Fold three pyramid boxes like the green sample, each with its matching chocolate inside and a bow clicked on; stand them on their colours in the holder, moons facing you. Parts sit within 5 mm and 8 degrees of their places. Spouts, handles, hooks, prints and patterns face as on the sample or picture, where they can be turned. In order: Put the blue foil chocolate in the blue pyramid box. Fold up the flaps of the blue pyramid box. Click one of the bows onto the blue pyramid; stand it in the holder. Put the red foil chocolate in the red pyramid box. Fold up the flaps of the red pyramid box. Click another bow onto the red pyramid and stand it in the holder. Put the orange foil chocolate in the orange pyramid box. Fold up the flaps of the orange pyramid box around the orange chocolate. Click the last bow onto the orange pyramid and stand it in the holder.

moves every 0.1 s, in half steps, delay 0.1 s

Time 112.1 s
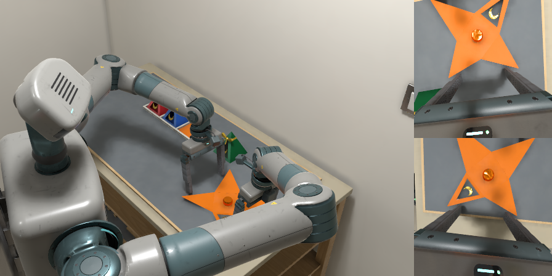C538 R538776499491599510576500564128e553677413 L503777540508599490424500435128e422699585

R496506502 L503504494498500498500
R496502502502498502500 L503500492
R496498502511498509500 L503498492489500491500
R496494502522500518500 L503496492480500482500
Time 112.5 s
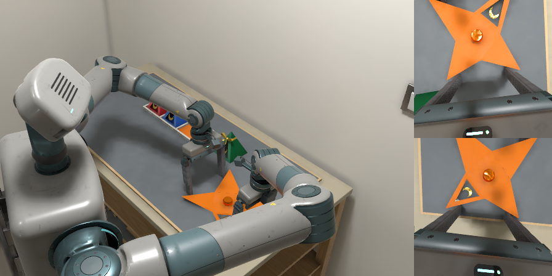C538 R537778500491599510576500565128e553679414 L503778540509599489424500435128e422700585

R496492500534500527500 L501494494468500473500
R494492501539500532500 L501492492461500468500
R494492501543500536500 L503490494457500464500
R494492503545500536500 L505490494455500462500
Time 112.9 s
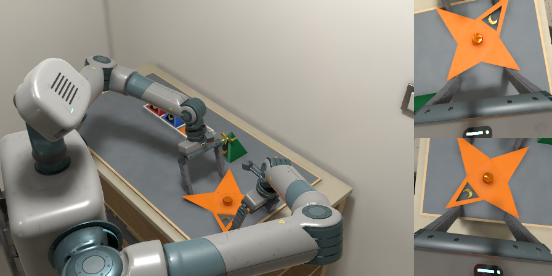C538 R537778500479595524576500565128e557685403 L503778539520595475424499435128e411700586

R496494504545500536500 L505490492455500462500
R495492506545502536500 L507492493457498464500
R493492505537502530500 L509492491465498469500
R493492507528502523500 L509492493474498475500
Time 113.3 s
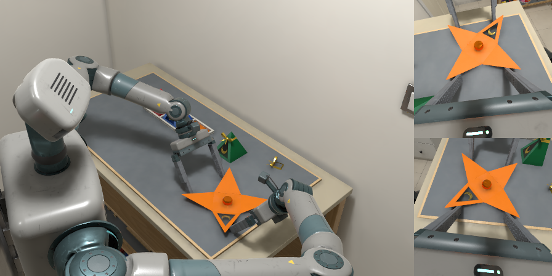C538 R536777501460580545576500565128e559701388 L504777538538580453423499436128e398701586

R493492507521500516500 L509492491484498482500
R491494507513500511500 L509492491489498489500
R493496505
R494496501504500502500
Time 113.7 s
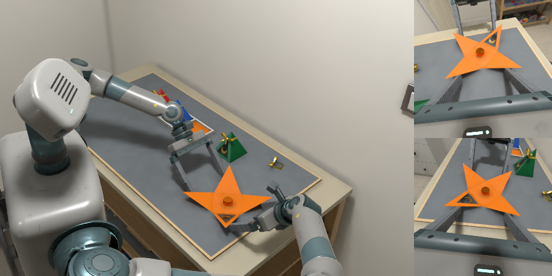C538 R535776503452568556576500565128e557711382 L506776537547568444424500435128e394702585

hold
hold
hold
R498494502504500502500 L501494494496500496500
